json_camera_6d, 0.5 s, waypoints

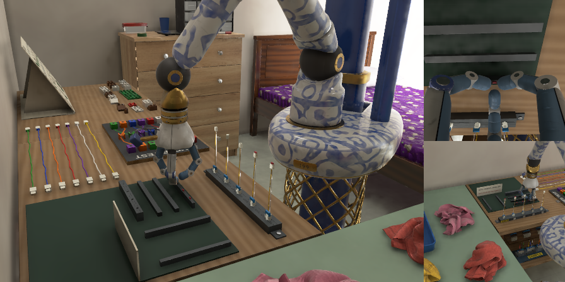R -85 93 896, -1 93 36, 9 -35 93, 12, tips 0 -14 132, 12 7 133, -12 7 133. Camera 430, 1 -93 -36
{"arm": {"position": [-0.085, 0.093, 0.896], "rotation": [-0.995, -0.044, 0.084, 0.095, -0.355, 0.930], "gripper": 0.012, "thumb": [0.000, -0.014, 0.132], "index": [0.012, 0.007, 0.133], "middle": [-0.012, 0.007, 0.133]}}

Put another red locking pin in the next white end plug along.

{"arm": {"position": [-0.085, 0.100, 0.899], "rotation": [-0.997, -0.035, 0.064, 0.072, -0.356, 0.932], "gripper": 0.013, "thumb": [0.000, -0.014, 0.132], "index": [0.012, 0.007, 0.133], "middle": [-0.012, 0.008, 0.133]}}
